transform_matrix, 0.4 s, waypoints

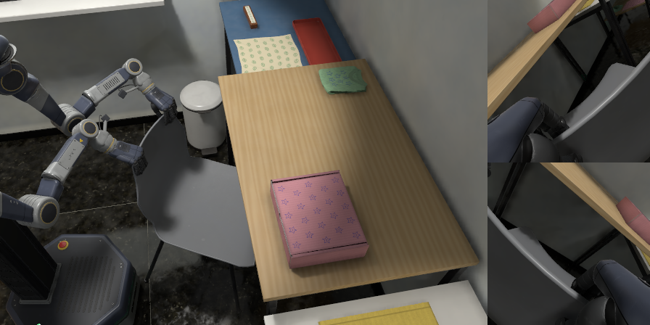R 381 204 795, 12 -4 -99, 99 -2 12, 3, tips 14 30 124, 21 48 123, 4 48 123, -13 49 120, -27 49 108. L 451 433 793, 11 -10 -99, -85 51 -15, 3, tips 15 -32 124, 22 -49 124, 6 -50 124, -12 -51 121, -27 -52 109. Base. Camera 778 -754 1996, -1 63 -78, 100 1 -1
right matrix: 0.027 0.993 0.115 0.381 0.999 -0.023 -0.042 0.204 -0.039 0.116 -0.992 0.795; gripper: 0.003; thumb: 0.014 0.030 0.124; index: 0.021 0.048 0.123; middle: 0.004 0.048 0.123; ring: -0.013 0.049 0.120; little: -0.027 0.049 0.108
left matrix: -0.520 -0.847 0.111 0.451 -0.854 0.511 -0.104 0.433 0.031 -0.149 -0.988 0.793; gripper: 0.003; thumb: 0.015 -0.032 0.124; index: 0.022 -0.049 0.124; middle: 0.006 -0.050 0.124; ring: -0.012 -0.051 0.121; little: -0.027 -0.052 0.109
base: 0.000 0.000 0.000

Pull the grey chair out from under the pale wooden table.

right matrix: -0.011 0.992 0.127 0.397 0.999 0.017 -0.048 0.180 -0.050 0.127 -0.991 0.789; gripper: 0.000; thumb: 0.021 0.075 0.102; index: 0.019 0.032 0.115; middle: 0.005 0.041 0.119; ring: -0.012 0.045 0.119
left matrix: -0.473 -0.874 0.113 0.451 -0.880 0.463 -0.103 0.414 0.038 -0.148 -0.988 0.787; gripper: 0.000; thumb: 0.020 -0.074 0.102; index: 0.019 -0.031 0.114; middle: 0.005 -0.042 0.119; ring: -0.011 -0.046 0.119; little: -0.026 -0.049 0.108
